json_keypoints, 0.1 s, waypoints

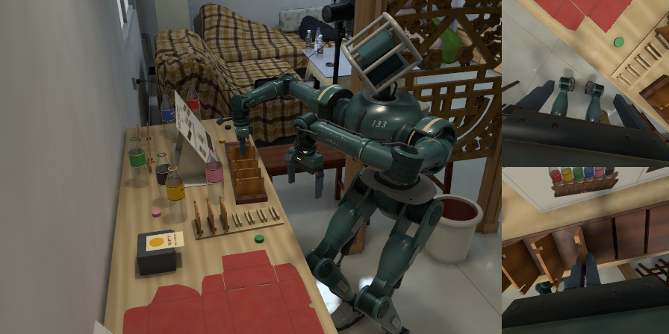R 287 -479 97, 0 0 -100, -49 -87 0, 5. L 413 26 206, 0 0 -100, 0 -100 0, 110. Base. Camera 1281 943 971, -51 -71 -48, -80 60 -4
{"right": {"points": [286.9, -479.0, 216.8, 293.0, -467.9, 96.8, 280.6, -489.9, 96.8]}, "left": {"points": [413.1, 25.6, 326.0, 413.3, -39.4, 206.0, 413.0, 90.6, 205.9]}, "base": [0.0, 0.0, 0.000]}

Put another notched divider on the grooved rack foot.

{"right": {"points": [286.9, -479.1, 206.8, 291.7, -470.1, 86.8, 281.9, -487.8, 86.8]}, "left": {"points": [413.5, 24.6, 326.3, 413.6, -40.4, 206.3, 413.4, 89.6, 206.3]}, "base": [-0.4, 0.3, 0.000]}
